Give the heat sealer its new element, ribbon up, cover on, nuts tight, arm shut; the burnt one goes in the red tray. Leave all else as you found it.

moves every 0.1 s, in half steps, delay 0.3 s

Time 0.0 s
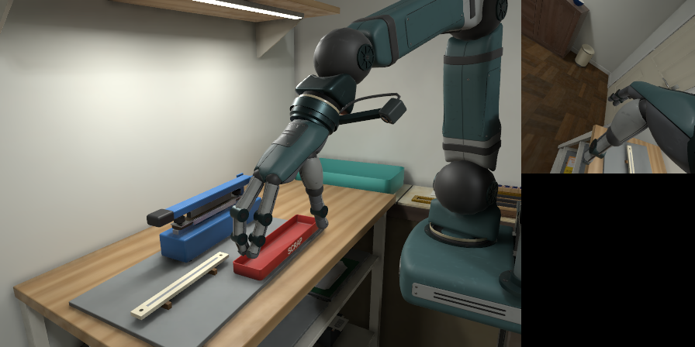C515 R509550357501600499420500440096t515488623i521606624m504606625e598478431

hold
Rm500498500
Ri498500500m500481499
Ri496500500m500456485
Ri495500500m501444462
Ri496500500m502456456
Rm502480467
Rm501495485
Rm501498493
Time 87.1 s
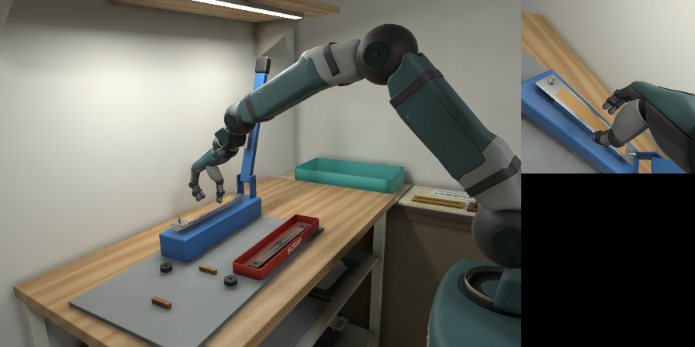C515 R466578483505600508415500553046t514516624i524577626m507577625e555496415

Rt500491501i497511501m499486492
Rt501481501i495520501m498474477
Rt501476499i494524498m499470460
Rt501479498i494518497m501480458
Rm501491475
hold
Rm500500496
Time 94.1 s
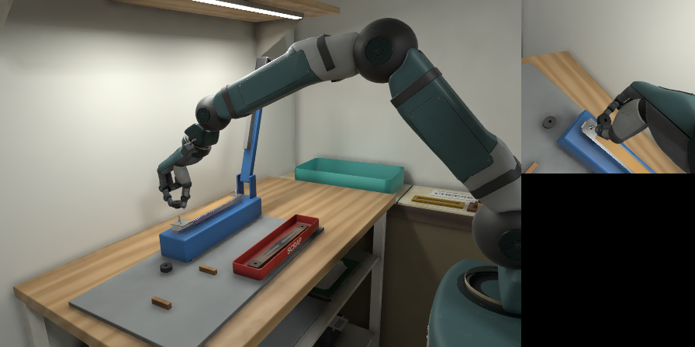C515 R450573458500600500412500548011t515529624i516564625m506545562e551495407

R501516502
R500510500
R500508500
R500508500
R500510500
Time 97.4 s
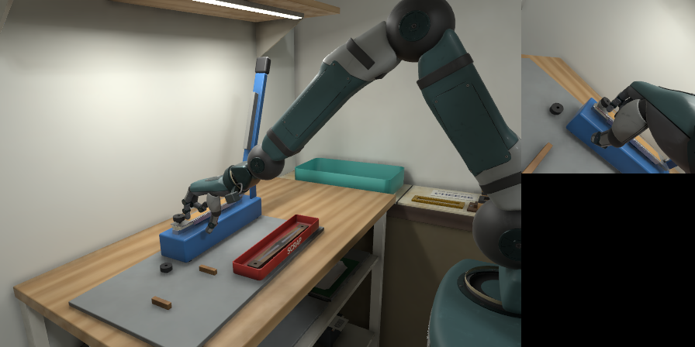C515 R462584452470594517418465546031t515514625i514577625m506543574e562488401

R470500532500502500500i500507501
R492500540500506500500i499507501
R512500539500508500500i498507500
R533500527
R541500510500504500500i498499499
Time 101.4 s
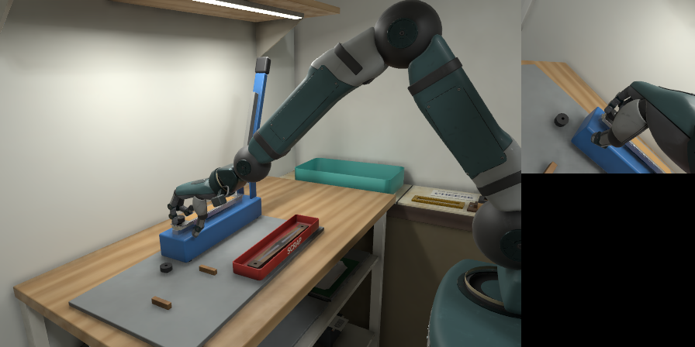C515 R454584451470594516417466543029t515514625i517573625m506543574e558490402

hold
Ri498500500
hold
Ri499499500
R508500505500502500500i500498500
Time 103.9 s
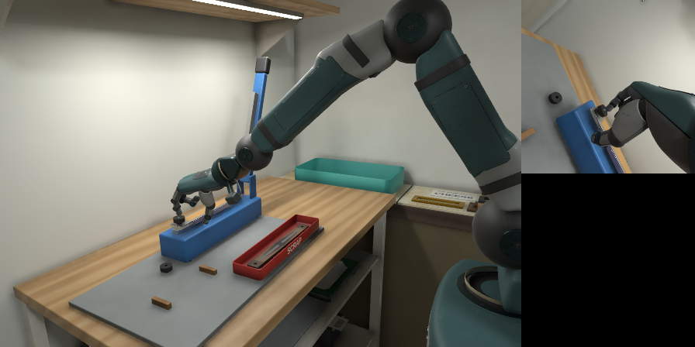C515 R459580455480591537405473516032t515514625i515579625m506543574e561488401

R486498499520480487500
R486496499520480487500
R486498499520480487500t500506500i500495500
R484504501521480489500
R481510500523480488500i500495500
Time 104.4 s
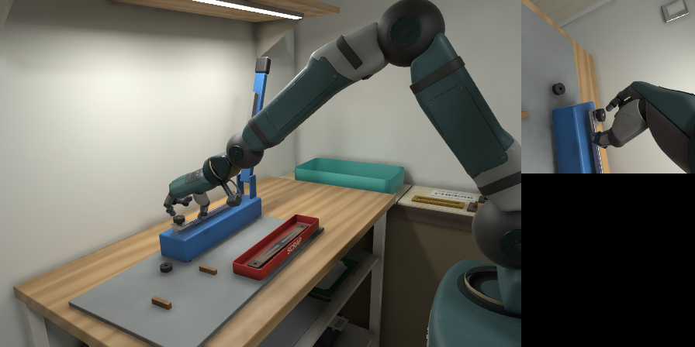C515 R455580456483585550402483495032t515514625i515579625m506543574e559489401

R484516501523480488500t501505499i501495499
R490518499519482488500t501514497i501486497m500500498
R497514499512488493500t500510500i500490500m500500501
R499506498t500509500i500492501m500500501
R500502500t500502500i500498500m500500501
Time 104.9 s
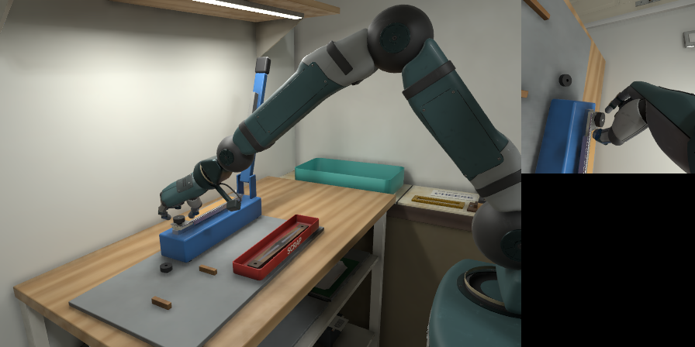C515 R451581457481575563403497475022t515521624i516573625m506543574e555491402

Rt502515495i503484495m500500497
Rt503527488i505473487
Rt503530487i505471487m500500497
Rt503532486i502468485m500500497
R498502501499500498500i498472487m500500497
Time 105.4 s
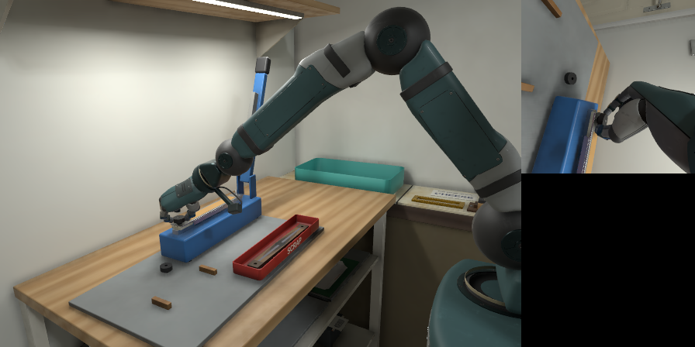C515 R451582457481573565404500472010t516529624i516565625m506543573e554492402

R496498505492506498500t505532487m500500497
R495496508481514495500m500500497
R495494508474518495500
R495494510472522496500t506532486m500500497
R495494510472524496500
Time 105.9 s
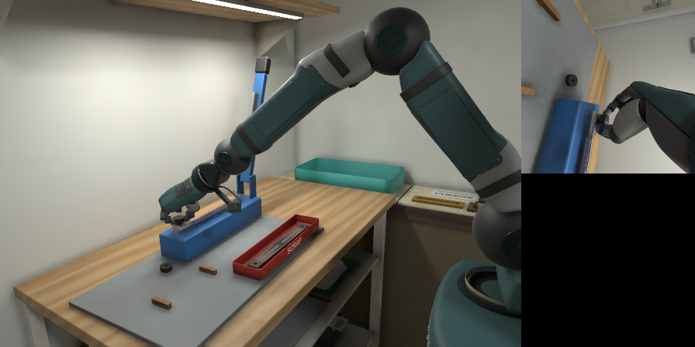C515 R451583456483576562403500474008t514530623i516563624m506543568e554492402

R495494510473526498500
R497496511474526500500t506531486m500501498
R497496511475528501500
R497496511475528501500
R497496511476530503500
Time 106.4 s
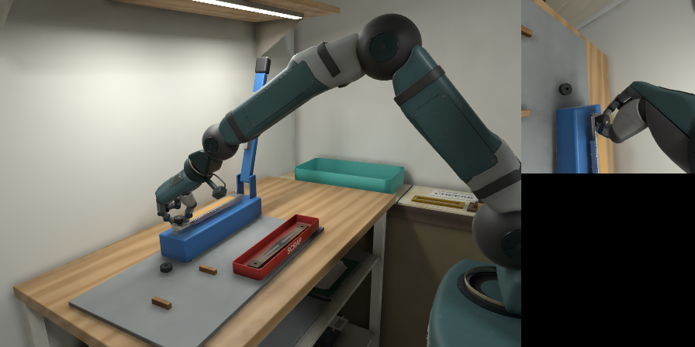C515 R451583456498590543400501493007t516531623i516563624m507543565e552494404

R499496510477530505500t502529487m500501499
R499496510477530505500
R500496512478532506500
R502496511479532508500
R502496511479532508500
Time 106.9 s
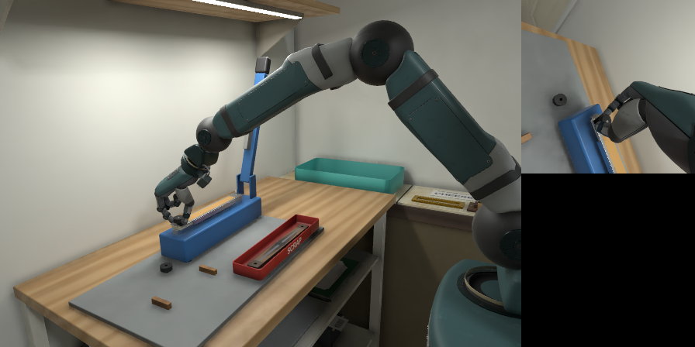C515 R450583456504597523402500518007t518532623i516563624m506545563e550496406

R505496511479532508500
R505496511480532510500
R506496510481532512500t500529488i505470487
R506496510481532512500
R506496510482532513500
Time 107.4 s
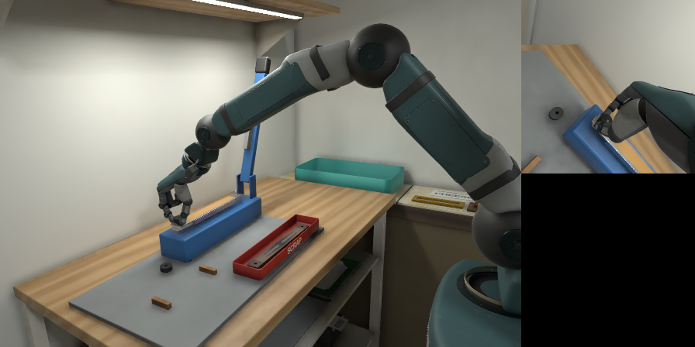C515 R450583457502600503410501544007t518532623i516563624m506545562e549497407

R506496510484530512500
R508496509486526511500
R508496509491516508500
hold
hold
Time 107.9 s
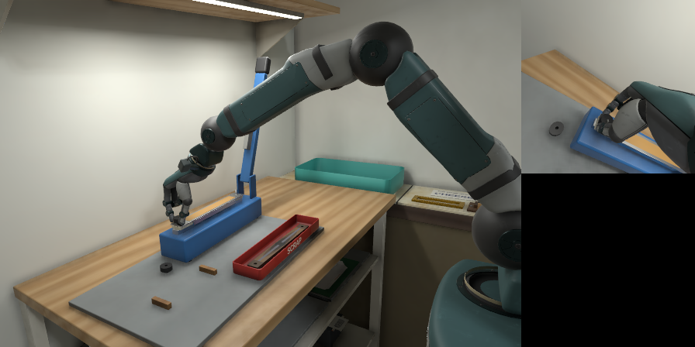C515 R450583457491599488424500565007t515532623i517563625m506545562e550496407

Rt504523491i502477490
Rt501508498i500492498
Rt500499500i500501500
Rt500497500i501503500
R507496507t500496500i501504500
R505494504t499490500i499509500m500499505
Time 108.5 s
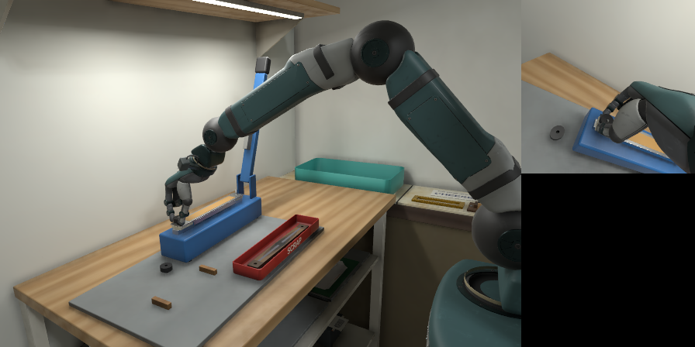C515 R450583457488598486427500568008t515531623i517563625m506545562e551496407

R501478497501500502500t500489501i498509500m500498507
R498464489505496504500t500493501i497507500m500499508
R495472473512486509500t500498501i498500500m500499507
R493498455519478507500t500501500
R490536445518472498500m500500503
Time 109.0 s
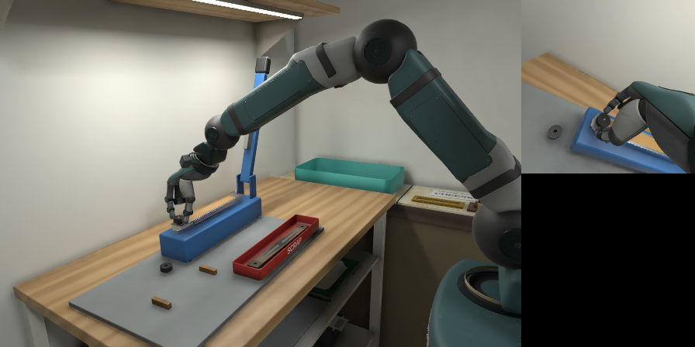C515 R451581458487598487427500569022t514522624i517573625m507544566e552495407

R486564443512470485500
R485580441509470480500
R486578443507472481500
R492564460506478487500
R494548475504488491500
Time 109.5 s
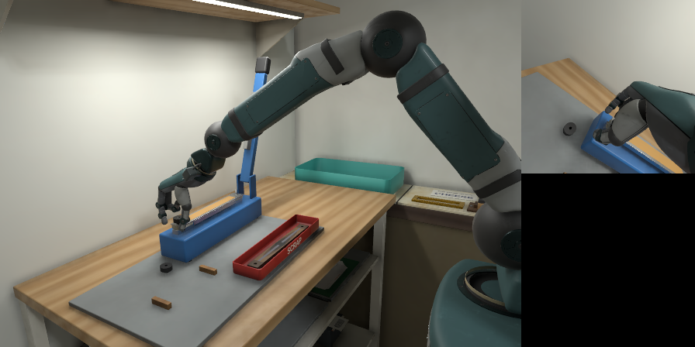C515 R449584447489599496415493552023t515520624i515573625m507543573e552494403

R498528489m500500501
R500510496500498500500
hold
R499498498500500500500
hold
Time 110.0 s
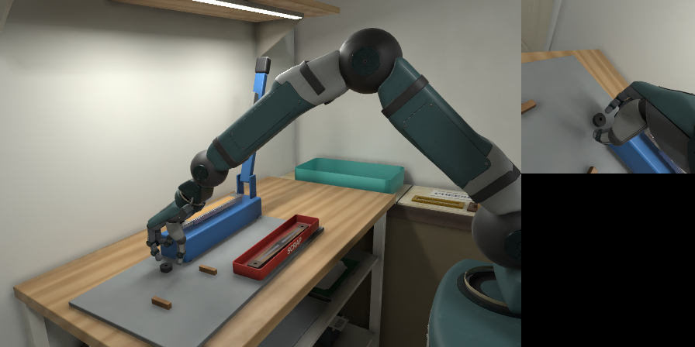C515 R447599438500600500407500538023t515520624i515573625m507543574e544499403

R500500500
hold
hold
R493508504
R487516506
R489520505
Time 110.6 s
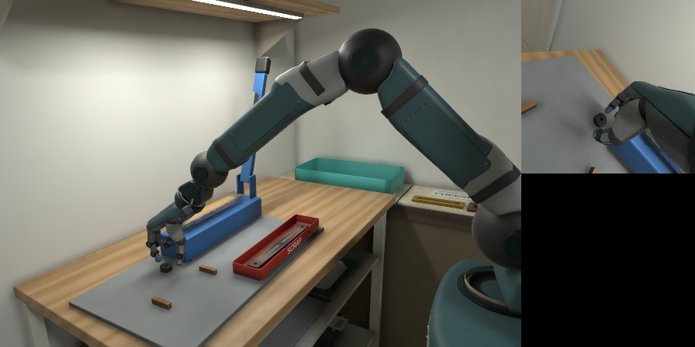C515 R447599438500600500407500538023t515520624i515573625m507543574e544499403

R494518501t500506500i500495500
R500512500t500510500
R500506500t500507500i500495500
Ri500495500
Rt500503500i500495500
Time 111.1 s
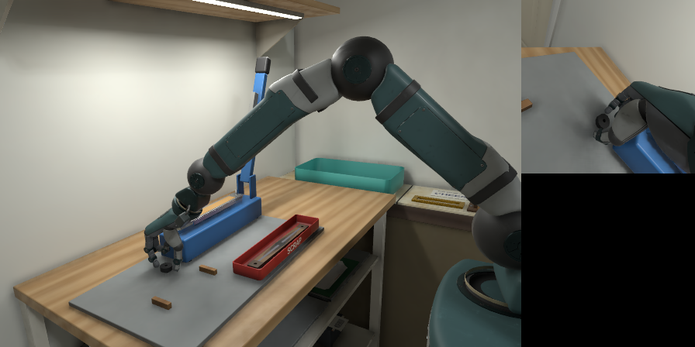C515 R445603439500600500407500538020t515522624i515571625m507543574e542502404

Rt500502499i500497499
Rt501508498i501492498m500500498
Rt502514496i502487496m500500497
Rt502515496i502486496
Rt501515496i502486496m500500497
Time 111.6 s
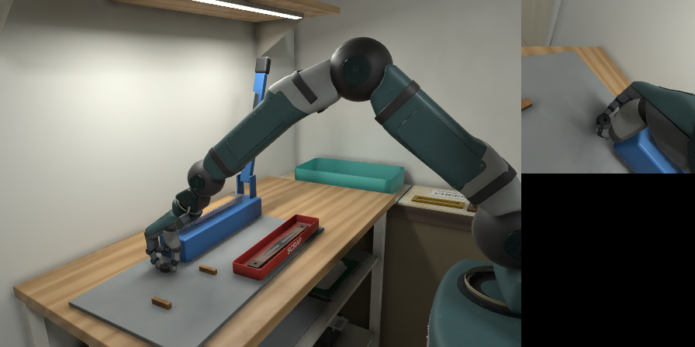C515 R445603439500600500407500538012t515528624i515566625m507543574e541502404

Rm500500497
Rm500500497
Rm500500497
R500496500
R501478502m500500497
R505456504
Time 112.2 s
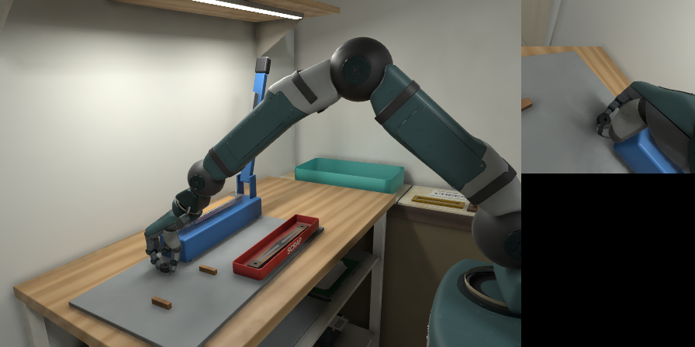C515 R445603439500600500407500538010t515530624i515565625m507544569e541502404

R518434515500504500500t502514496m500500497
R531418528500508500500
R541408536499508498500
R543406539499510498500m500501498
R544412548500512500500
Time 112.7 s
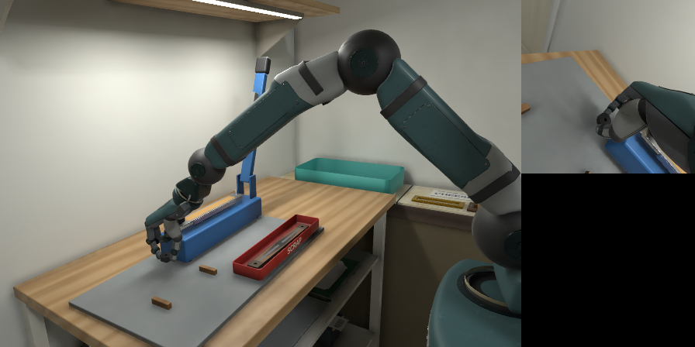C515 R446595440500600500408500539010t515530624i515565625m507544566e545498403

R547420558500512500500
R550436573500514500500
R548454586500518500500
R546476598500520500500
R543494605499520498500
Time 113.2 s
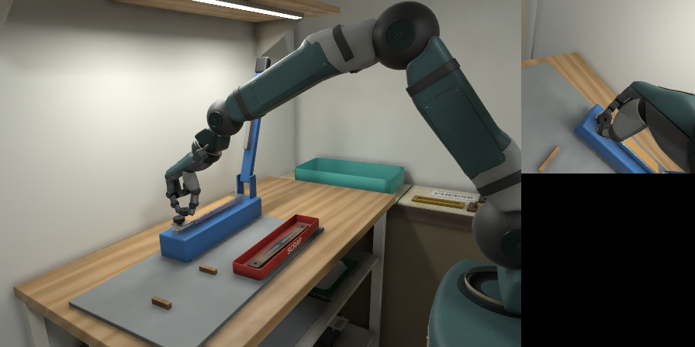C515 R458572451500600500412500547010t515530624i515565625m507545563e558490402

R542506606499518498500
R542512606502518499500
R543512608503518501500
R542512606501518502500
R541512604500518500500
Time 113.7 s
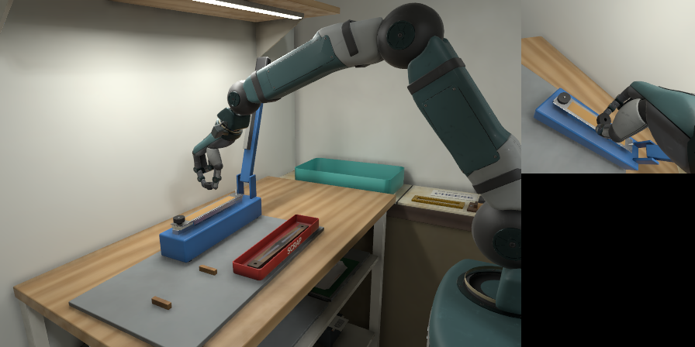C515 R469567475500600499421501562010t515530624i515565625m507545563e561490409

R537514599500516500500
R530518575502512499500
R520520548
R511512521
R504504507501502502500
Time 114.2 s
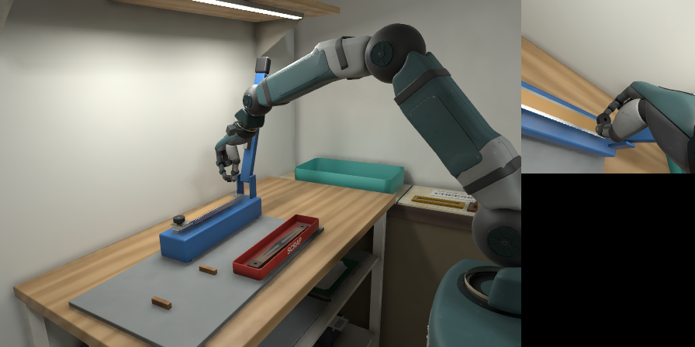C515 R479570502500600499432501573010t515530624i515565625m507545563e560497421

hold
hold
hold
hold
hold
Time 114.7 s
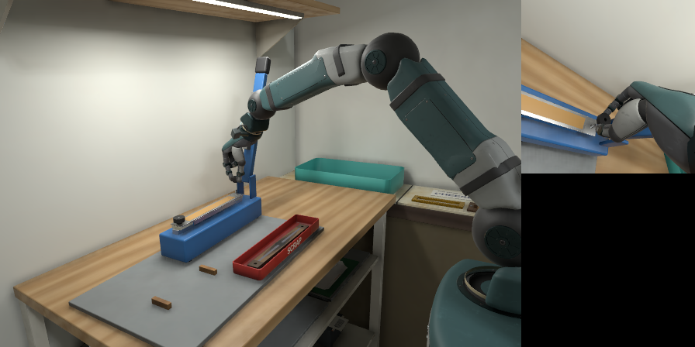C515 R481573508500600500434500576010t515530624i515565625m507545563e559499424

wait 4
R500508500
R500518500
R500524500
R500520500
R500514500
R500510500
R500508500
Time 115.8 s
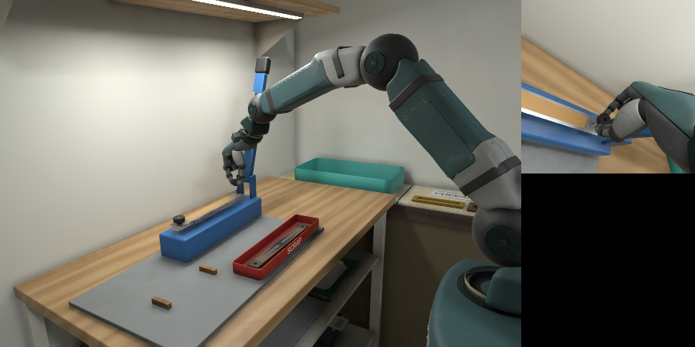C515 R481576508500600500434500576010t515530624i515565625m507545563e559499424

R500508500
R500508500
R500510500
R500512500
R500512500
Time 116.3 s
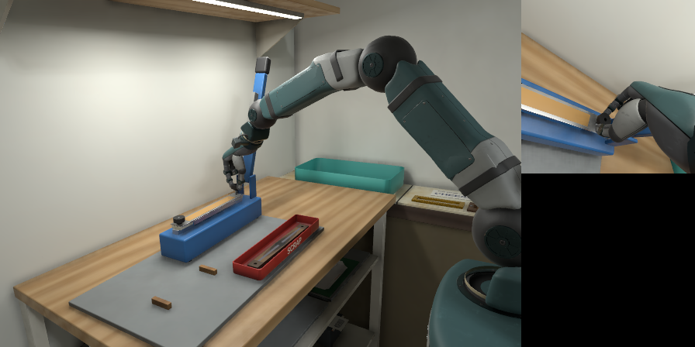C515 R481579508500600500434500576010t515530624i515565625m507545563e559500425

R500508500
hold
hold
Rt501507498i501493498
R500498500t500501500i500499500
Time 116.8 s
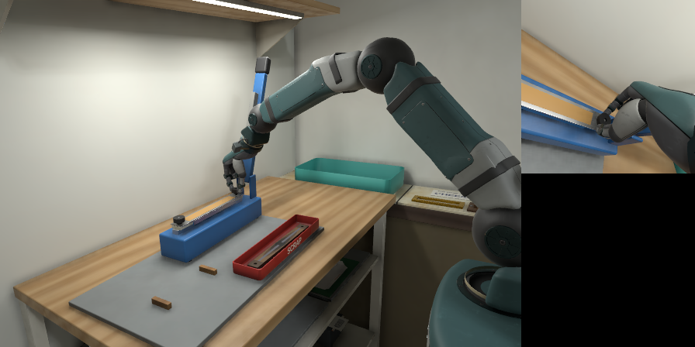C515 R481581508500600500434500576010t515530624i515565625m507545563e558501426

Rt500498500i500502500
R500500500503498501500t500496500i500504500
R502502496512494504500t500489500i500511500m500499503
R506504494524488509500t500485500i500513500m500499506
R509506492532486511500t500489500i500509500m500500507
R511510491534486510500m499500506
R509512492534486510500m499500506
R509510495531490509500
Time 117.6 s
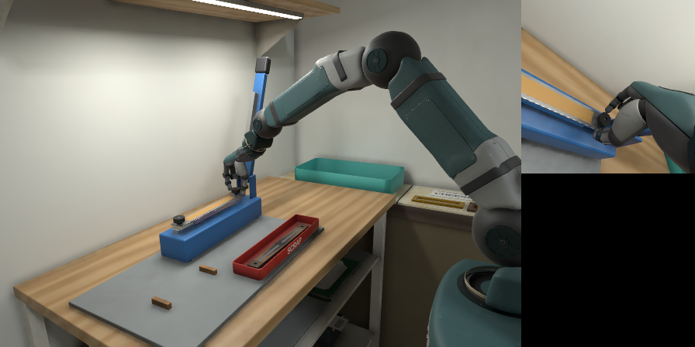C515 R482582508496599511430489571028t515517624i515577625m507544567e560498423

R516506499520496506500m500500503
R524502501
R533500496500504500500
R538500486
R532500471500500500500
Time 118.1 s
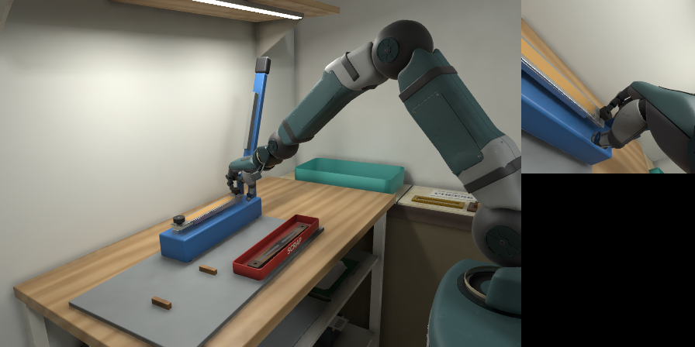C515 R485584507487593535427467559032t515514624i515579625m506544574e563494420

R515500460i501495500
R493500458500494500500i502494500
R470502462499492498500i503495500
R452504480499490498500
R451504504i502502501
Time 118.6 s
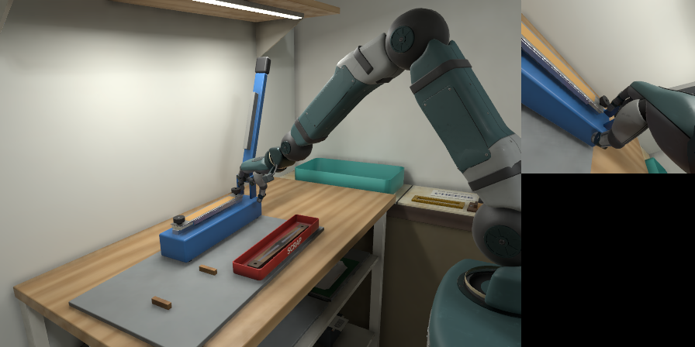C515 R492583503486593535428467560033t515514624i513580625m506544574e567491416

R466500525500498500500
R484500538500502500500i499506501
R507500538500506500500i499504500
R526500531500508500500
R538500512500506500500i499501500
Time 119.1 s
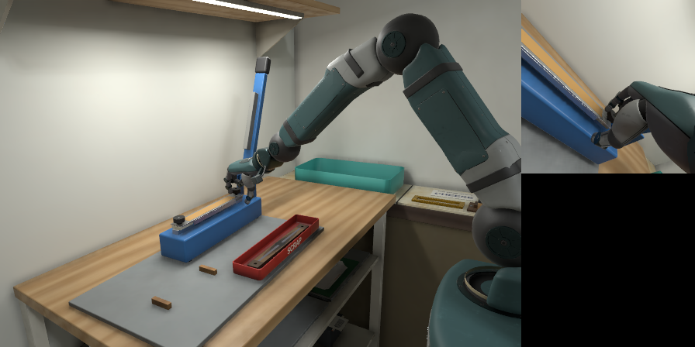C515 R483584502486593534425467557031t515514624i517576626m506544574e564492417

R540500492500504500500i499499500
R533500473
R518500461500498500500i500493500
R493500458500494500500i501492500
R470502462499492498500i503492500
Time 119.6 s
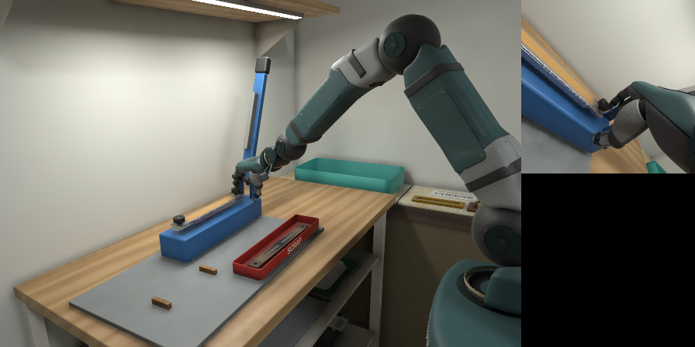C515 R490584506487593535428467561036t515514624i514586626m506544574e566492418

R450504477499490498500
R449504501i502501500
R465500524i501504500
R484500538500502500500i500506500
R505502539500506500500i499505500
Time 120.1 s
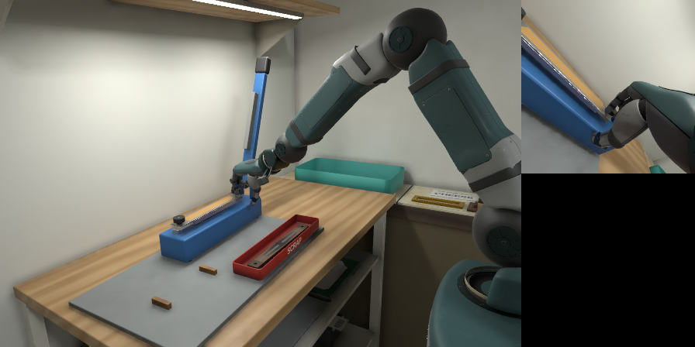C515 R486584499486593534425467557029t515514624i516573625m506544574e566491415

R526500531500506500500i499505500
R541500513500506500500
R542500493500504500500i499500500
R533500473i499497500
R518500461500498500500i500493500
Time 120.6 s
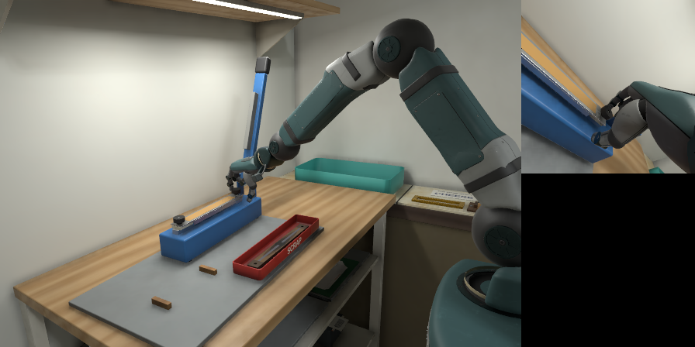C515 R486584507487593534427468560034t515514624i516582625m506544574e563494419

R494500457500494500500i502490501
R470500462500492500500i503491501
R450504477499490498500i503495501
R448506499
R465502524i501505500
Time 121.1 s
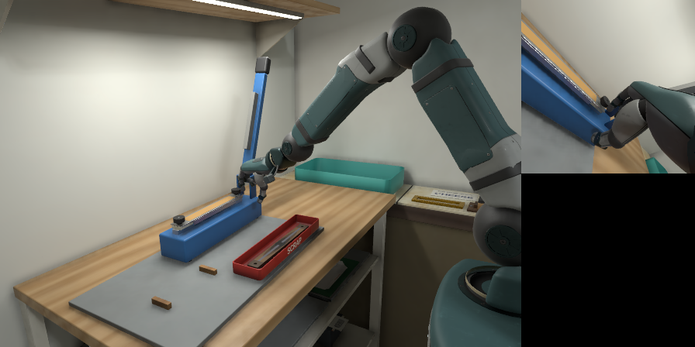C515 R492583501486593535427466560031t515514624i513577625m506544574e568490416

R483500537500502500500i500505500
R507498538500506500500i499507500
R527500533500506500500i498507500
R541500513500506500500i498504500
R542500493
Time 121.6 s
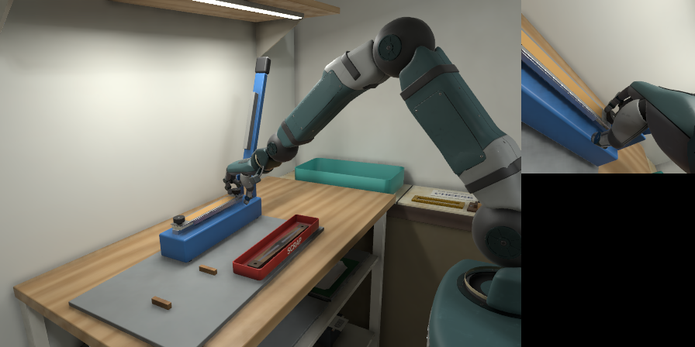C515 R483584504486593534425468558031t515514624i517576625m506544574e563494418

R533500473i499497500
R516500462500498500500i500492500
R495500458500494500500i502490500
R471500461500492500500i503490500
R449504475501490497500i503494500
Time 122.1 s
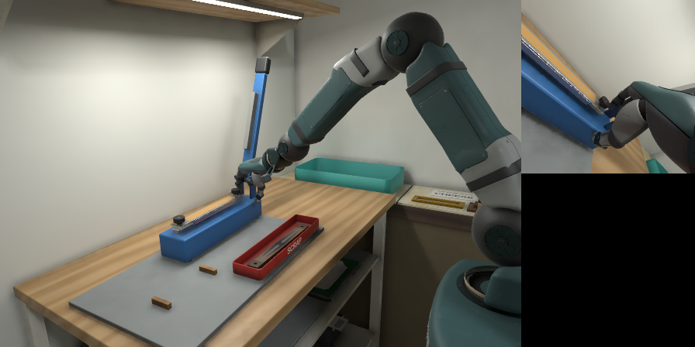C515 R491585504487593534428468561036t515514624i512587625m506544574e566492418

R445504499501492497500i502500500
R465502524500498500500i501504500
R484500535500502500500i500505500
R498500532500504500500i499504500
R509500523i498505501
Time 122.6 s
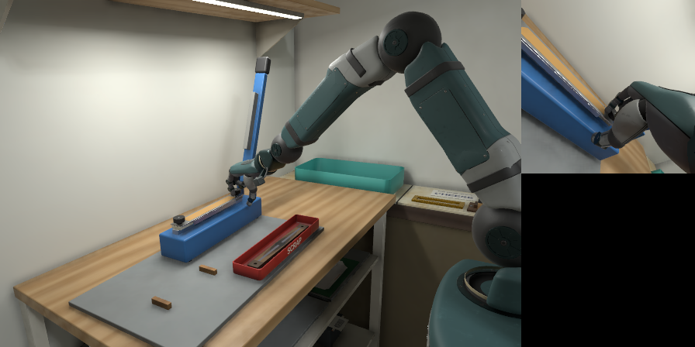C515 R484585500486593534424468557030t515514624i516574625m506544574e565492416

R512500512
hold
hold
hold
R518500506500504500500i500499500
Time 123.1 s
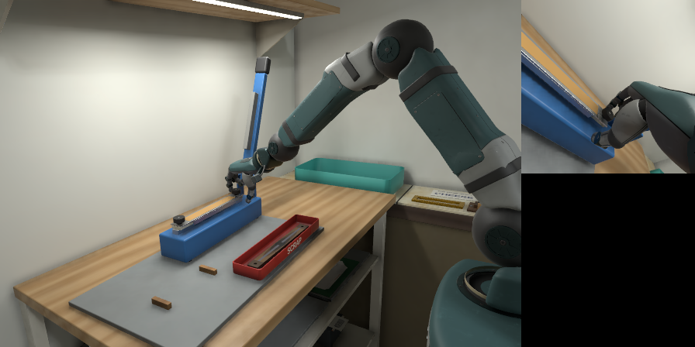C515 R484585506487593534426468559033t515514624i515581626m506544574e563494419

R533498508500506500500
R539498495i500497500
R532498476
R516500462500498500500i501494499
R496500455500494500500i502493499
R472500463500492500500i503494500
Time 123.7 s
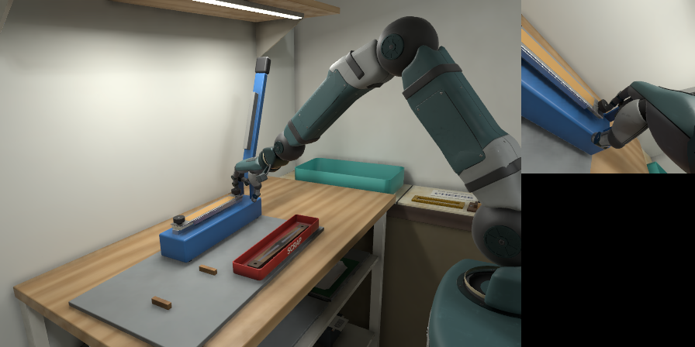C515 R489584506487593535427468561035t515514624i514584626m506544574e565493419

R452502476500492500500i503498500
R453502503500494500500i502500501
R465500524i501504501
R484500535500502500500i499504501
R503500540500506500500i498506500
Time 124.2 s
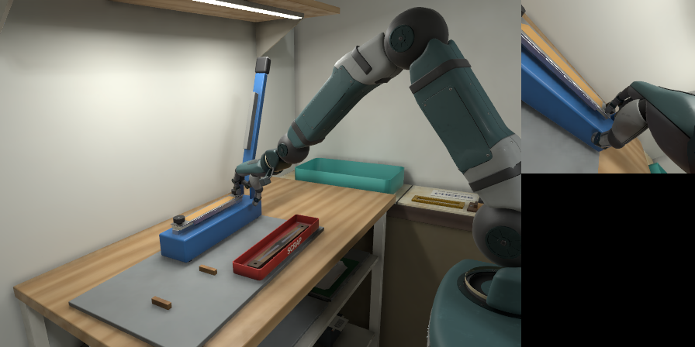C515 R487584499486593534425467558030t515514624i516573625m506544574e566491415

R526500531500506500500i498504500
R538500516500506500500
R533500501500504500500i499500500
R524500493i499497500
R515500493i500495500
